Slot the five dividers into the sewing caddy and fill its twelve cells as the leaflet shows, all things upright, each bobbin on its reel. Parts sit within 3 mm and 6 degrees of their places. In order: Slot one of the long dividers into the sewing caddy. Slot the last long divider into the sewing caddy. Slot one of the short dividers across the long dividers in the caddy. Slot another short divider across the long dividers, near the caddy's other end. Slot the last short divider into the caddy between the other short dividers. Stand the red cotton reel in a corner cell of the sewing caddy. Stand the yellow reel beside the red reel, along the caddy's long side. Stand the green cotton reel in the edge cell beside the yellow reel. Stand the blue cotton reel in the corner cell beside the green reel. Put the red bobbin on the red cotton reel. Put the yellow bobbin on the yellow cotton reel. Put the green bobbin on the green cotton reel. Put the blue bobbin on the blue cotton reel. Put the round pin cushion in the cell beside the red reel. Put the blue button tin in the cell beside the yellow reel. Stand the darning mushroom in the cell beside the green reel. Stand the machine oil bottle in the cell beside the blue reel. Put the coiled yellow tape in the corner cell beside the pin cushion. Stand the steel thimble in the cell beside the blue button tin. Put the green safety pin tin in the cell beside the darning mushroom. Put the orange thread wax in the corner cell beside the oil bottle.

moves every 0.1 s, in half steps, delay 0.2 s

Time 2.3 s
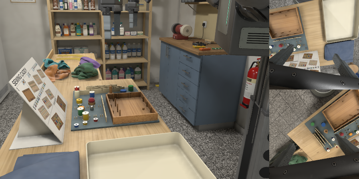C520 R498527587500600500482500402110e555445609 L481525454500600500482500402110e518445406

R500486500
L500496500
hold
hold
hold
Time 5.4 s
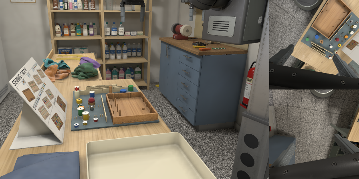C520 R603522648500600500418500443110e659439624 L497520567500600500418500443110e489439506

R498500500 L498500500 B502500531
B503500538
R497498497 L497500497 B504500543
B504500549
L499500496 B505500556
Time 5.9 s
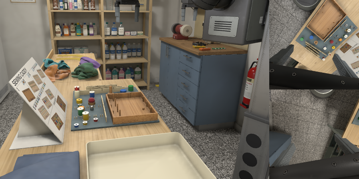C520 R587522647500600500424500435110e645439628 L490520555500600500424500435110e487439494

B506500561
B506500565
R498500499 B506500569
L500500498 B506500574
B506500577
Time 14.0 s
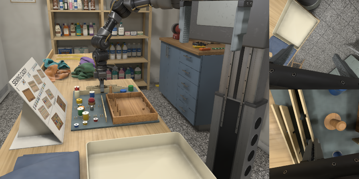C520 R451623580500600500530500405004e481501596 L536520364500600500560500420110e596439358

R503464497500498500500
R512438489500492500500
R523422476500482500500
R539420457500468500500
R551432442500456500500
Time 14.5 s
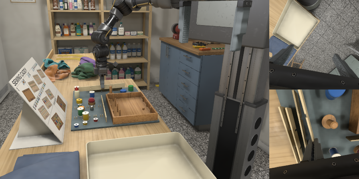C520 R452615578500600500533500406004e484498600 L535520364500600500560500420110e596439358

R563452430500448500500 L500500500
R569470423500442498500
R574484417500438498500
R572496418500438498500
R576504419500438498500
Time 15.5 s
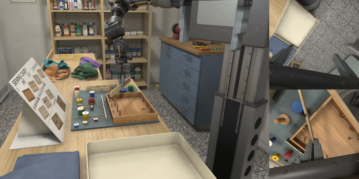C520 R485603542500600500596500473004e479497594 L535520365500600500560500420110e596439358

R561530433500450498500
R552528443500458498500
R536524462500472500500e481534435
R525520475498482500500e489520455
R512512489498492500500e496510478
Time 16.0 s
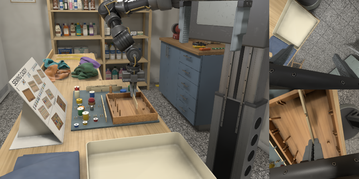C520 R500611525501600500599499516004e467508570 L535520364500600500560500420110e596439358

Re499502494
hold
hold
hold
R500504502
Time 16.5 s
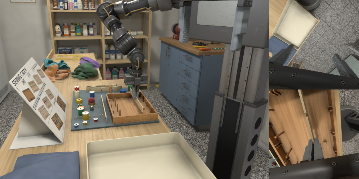C520 R502613523500600500598500522004e466511564 L535520365500600500560500420110e596439358

R499506502500498500500
R499510502
R498512500
R500520500
R500526500
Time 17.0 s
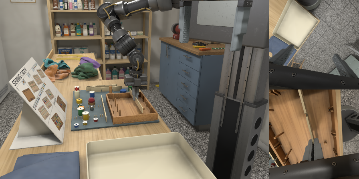C520 R502614523500600500597500523004e466512565 L535520364500600500560500420110e596439358

R500530500
R500530500
R500522500
R500512500
hold
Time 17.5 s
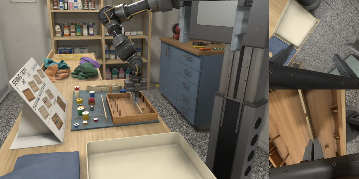C520 R502621523500600500597500523004e467516565 L535520364500600500560500420110e596439358

hold
hold
hold
R500500500500500500510
hold
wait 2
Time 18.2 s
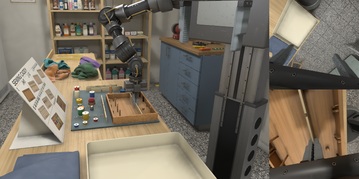C520 R502622523500600500597500522004e467517564 L535520364500600500560500420110e596439358

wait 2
R502492500
R500478500
R496458499
R487442499
R466442494
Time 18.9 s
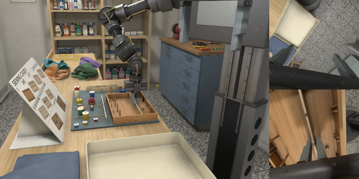C520 R502620523500600500597500523014e467516564 L535520364500600500560500420110e596439358

R436452492
R412470487500502500500
R400486488
R396502487e496476501
R396512487
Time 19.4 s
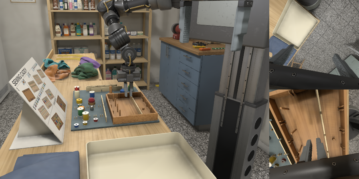C520 R490608522500600500598500522014e466505569 L536520364500600500560500420110e596439358

R406520487
R418526488500502500500
R442530492
R464528495
R483520498
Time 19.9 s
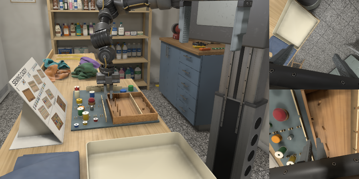C520 R466611519501600500598499521014e465503567 L535520364500600500560500420110e596439358

R494510500
hold
R502500500500500502500
hold
hold
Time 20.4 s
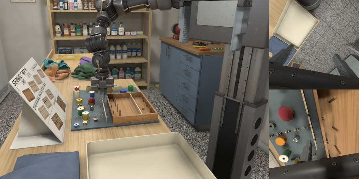C520 R461616518501600500598499521014e464505564 L535520364500600500560500420110e596439358

R500508500
R502518500
R502528500
R500530500
R498528500
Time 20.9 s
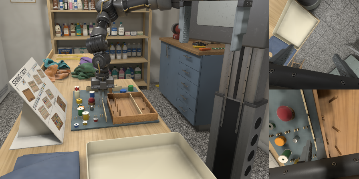C520 R461617518500600500598500521014e464506564 L535520364500600500560500420110e596439358

R500520500
R500512500
hold
hold
R502500500
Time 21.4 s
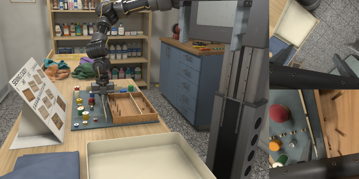C520 R461623518500600500598500521014e465510562 L535520364500600500560500420110e596439358

R500500500498500500487
hold
R500500500500500500500
hold
hold
hold
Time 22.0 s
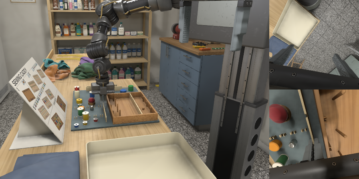C520 R461623518500600499598500521004e465510562 L535520364500600500560500420110e596439358

R500490500
R500472500e497480505
R509448502e498466515
R528428503e500458523
R555424505
R584440505500498500500
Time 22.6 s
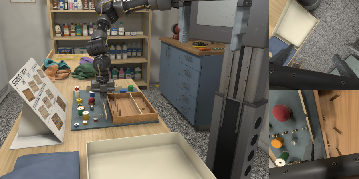C520 R461618518500600499598500521004e464507564 L535520364500600500560500420110e596439358

R597472506
R592506505
R571528504501498498500
R540536502
R517528502
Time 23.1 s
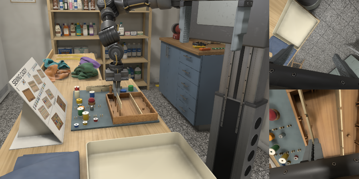C520 R480607519499600499598501522004e465503568 L536520365500600500560500420110e596439358

R504514501
hold
hold
hold
R500502500
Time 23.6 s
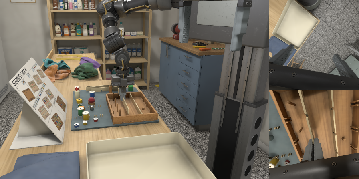C520 R486613520500600500597500523004e466507566 L535520364500600500560500420110e596439358

R500506500
R500510502
R500514502e499504496
R500520500e499508494
R500526500e499510494
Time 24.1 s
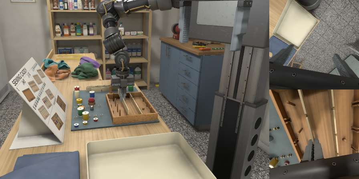C520 R486614520500600500597500522004e466508566 L535520364500600500560500420110e596439358

R500530500
R500530500498500500500
R500522502
R500514502
hold
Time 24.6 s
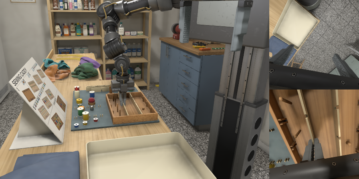C520 R486621520500600499597500522004e466511565 L535520364500600500560500420110e596439358

hold
hold
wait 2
R500502500502500500510
hold
hold
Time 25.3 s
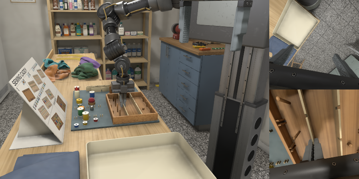C520 R486622520500600499597500522004e466512565 L535520364500600500560500420110e596439358

hold
R500490502
R500474502
R497456505500496500500
R493440514500490500500
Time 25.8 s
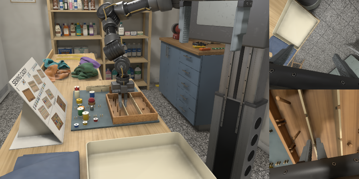C520 R486621520500600500597500522014e466512564 L535520364500600500560500420110e596439358

R486434535500476500500
R475440562500460500500
R465456583500446500500
R461468597500438500500
R458480602500434500503
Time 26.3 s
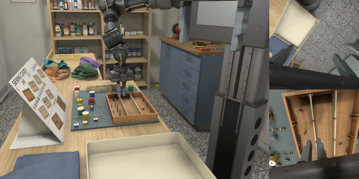C520 R483608526500600500593500537014e468502575 L535520364500600500560500420110e596439358

R458488602500432500500
R457496600500432500500
R458500602500432502500
R457506600500432502500
R458512602500432502500
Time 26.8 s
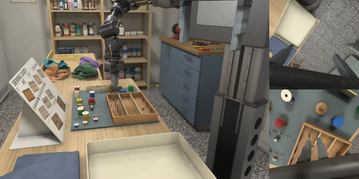C520 R473603551501600499559500581017e483495599 L535520365500600500560500420110e596439358

R459518599500434500500
R459524597502436500500
R463532588500440500500
R469538572500450502500
R478538551500464502500
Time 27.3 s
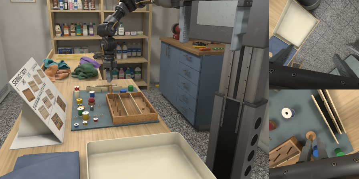C520 R463606574500600499511500599017e492493608 L536520365500600500560500420110e596439358

R489534530500480502500
R495524514500492500500
R499512502
hold
R502500500500500502500
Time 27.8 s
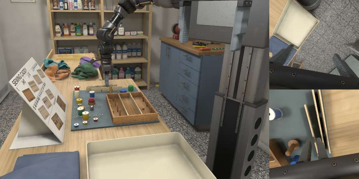C520 R457615588500600500478500598017e490495606 L535520365500600500560500420110e596439358

hold
hold
R500508498
R499518496
R500526498
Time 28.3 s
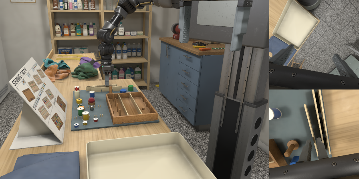C520 R458616588500600500478500598017e490495606 L535520365500600500560500420110e596439358

R500530500
R500526500
R500520500
R500512500
hold
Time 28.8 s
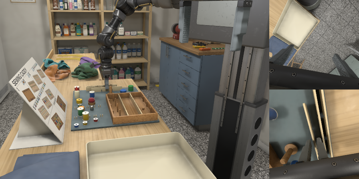C520 R457622588500600500478500598017e486498602 L535520364500600500560500420110e596439358

hold
hold
R500500500500500500483
hold
hold
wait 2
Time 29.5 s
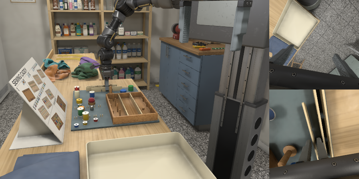C520 R457623588500600500478500598013e486499601 L535520364500600500560500420110e596439358

hold
R500490500
R500472500
R504450493
R511428479
R522424457
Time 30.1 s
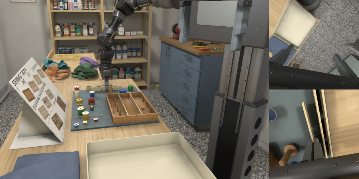C520 R457621588500600500478500598003e487498603 L535520364500600500560500420110e596439358

R535432433
R544448412
R547464401
R549476394
R550486396
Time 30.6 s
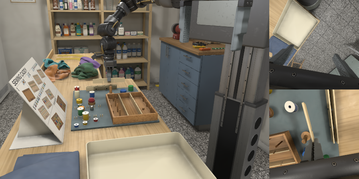C520 R463605576499600500478500598003e493492609 L536520365500600500560500420110e596439358

R551492394
R551496394
R552502396
R551506394e436532411
R551510394e434532397
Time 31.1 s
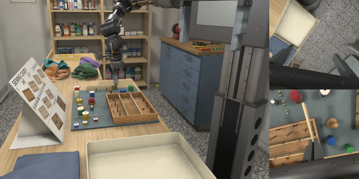C520 R476601549499600500478500598003e483496599 L535520365500600500560500420110e596439358

R549512394e437534384
R552518396
R550522398
R548528405
R541532417
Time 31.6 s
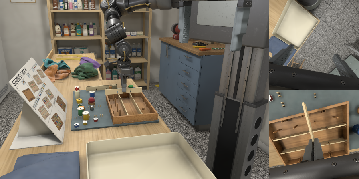C520 R488604523500600500478500598003e468505573 L535520364500600500560500420110e596439358

R532532438
R519530462
R510524481
hold
hold
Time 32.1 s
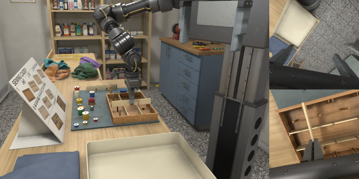C520 R497611505500600500478500598003e463516549 L535520364500600500560500420110e596439358

hold
hold
R500502500
R500504500500498500500
R500510502
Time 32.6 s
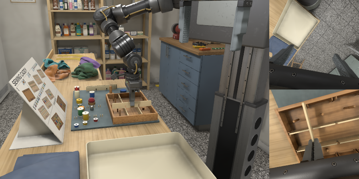C520 R497613504500600500478500598003e464517548 L535520364500600500560500420110e596439358

R500512500
R502520500
R500526500
R500530502e506514499
R500528500
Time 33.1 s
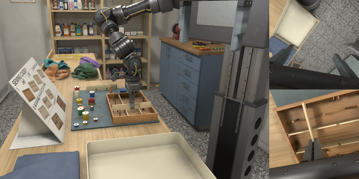C520 R497615504500600500477500597004e464519548 L535520365500600500560500420110e596439358

R500522500
R500512500
hold
hold
R502500500500500500511
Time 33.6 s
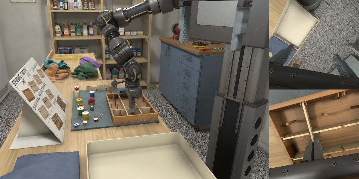C520 R497622504500600500477500597003e465522548 L535520364500600500560500420110e596439358

hold
hold
R500500500
R500498500
R500482500
R499466502
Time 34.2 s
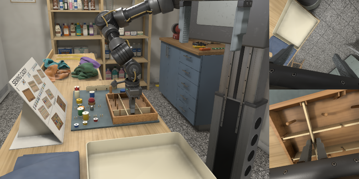C520 R497622504500600500477500597014e465522548 L535520364500600500560500420110e596439358

R496454516
R493456537
R484464568
R479476594500502500500
R474484608
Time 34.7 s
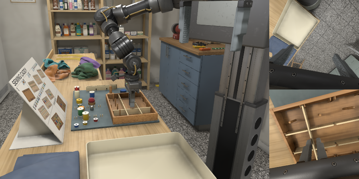C520 R497614507500600500477500597014e464517552 L535520364500600500560500420110e596439358

R473490612500500500486
R475494612500500500500
R475498612
R474500610
R474502610
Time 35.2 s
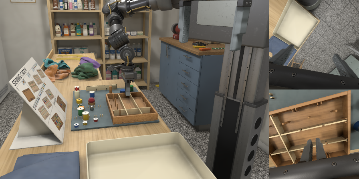C520 R491610533500600500478500597004e473507582 L535520365500600500560500420110e596439358

R471502613
R473504614
R473506614
R473508612500502500500
R474510610
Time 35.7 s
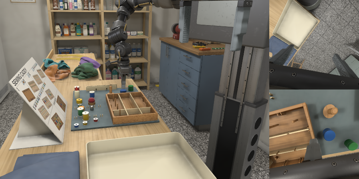C520 R485610558500600500478500598000e489497605 L535520364500600500560500420110e596439358

R474510608
R476512599e528486522 Le502500500
R481514585
R484516560
R491514539
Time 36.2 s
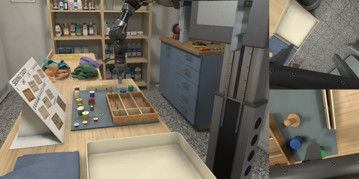C520 R478613588501600500479500598000e498490613 L535520364500600500560500420110e596439358

R496510517
hold
hold
hold
hold
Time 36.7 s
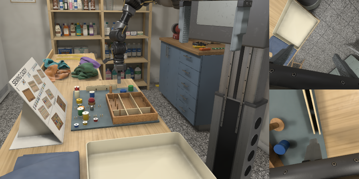C520 R476616597500600500479500598000e499490614 L535520364500600500560500420110e596439358

R500508500
R498520500
R498530500
R500534500
R500530500
